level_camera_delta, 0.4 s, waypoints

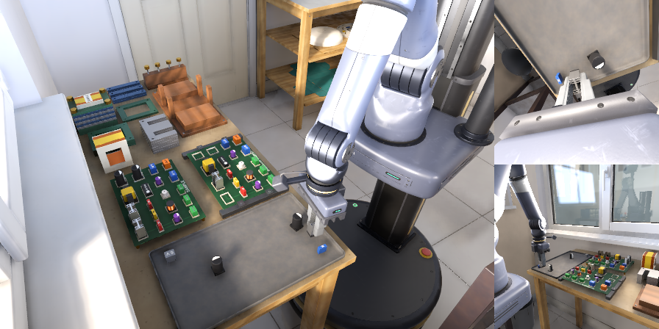R 136 608 488, 0 100 0, -36 0 93, 17. Base. Camera 655, -1 66 75, 100 2 0

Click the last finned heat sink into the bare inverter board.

R440453535500550500483 B500500500
